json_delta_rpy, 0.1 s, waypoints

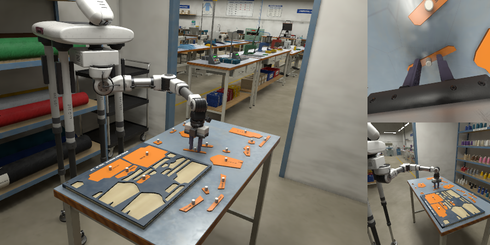R 748 238 19, 0 -1 -100, 94 34 0, 34. Base. Camera 1651 -632 622, -71 61 -35, 64 77 6

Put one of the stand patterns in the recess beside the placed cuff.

{"arm": {"position": {"x": -0.1, "y": 0.0, "z": 0.1}, "rotation": {"roll": 0.1, "pitch": 0.4, "yaw": -0.9}, "grip": 0.00}}
